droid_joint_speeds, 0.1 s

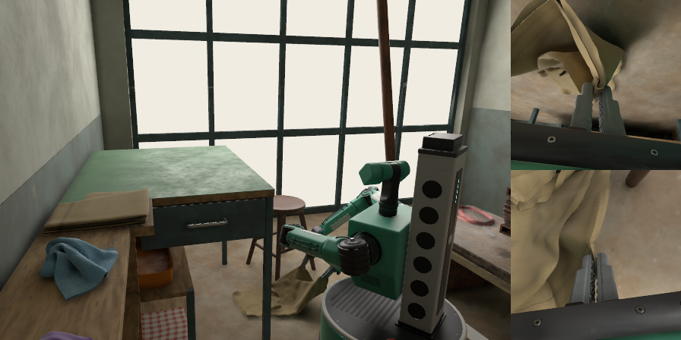R joints 87 51 -122 102 77 -33 19, 583 -240 167, 25 32 -91, 63 -77 -10, 4. L joints 80 -18 -115 98 -121 102 -25, 392 -142 211, 51 28 -81, -55 83 -5, 8. Torso joints 23. Base. Camera -441 1444 1225, 62 -75 -25, -77 -64 1

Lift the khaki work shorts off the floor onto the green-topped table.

[0.00, -0.05, -0.08, -0.04, -0.02, 0.08, 0.03, 0.95, -0.08, 0.02, 0.01, -0.02, -0.08, 0.03, -0.03, 0.96, 0.048, 0.000, 0.000, 0.00]
